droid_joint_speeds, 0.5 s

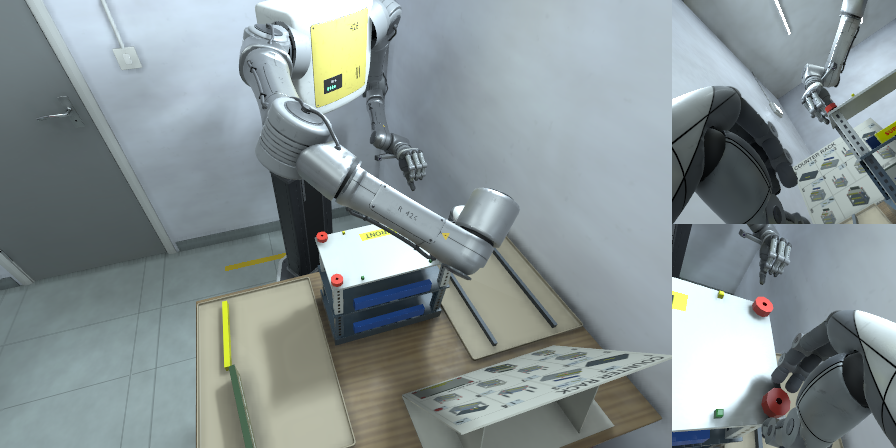R joints 80 51 -99 62 -36 74 70, 646 -196 279, 0 1 -100, -49 87 1, 34, tips 15 26 134, 26 77 135, 7 76 135, -11 44 67. L joints -26 30 -44 123 28 21 -25, 370 80 163, 75 -52 -42, -34 24 -91, 19, tips 12 -8 134, 22 -42 120, 5 -43 116, -11 -41 115. Torso joints 932. Base. Camera 825 -733 871, -50 50 -71, 72 70 -2

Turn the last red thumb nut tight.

[0.21, -0.50, -0.21, -0.51, -0.56, 0.91, -1.70, 0.68, 0.000, 0.000, 0.000, 0.000, -0.002, 0.000, 0.000, 0.000, 0.000, 0.000, 0.000, 0.003, 0.00, 0.00, 0.00, 0.00, 0.00, 0.00, 0.00, 0.82, 0.000, 0.000, 0.000, 0.000, 0.000, 0.000, 0.000, 0.000, 0.000, 0.000, 0.000, 0.000, 0.001, 0.000, 0.000, 0.000]
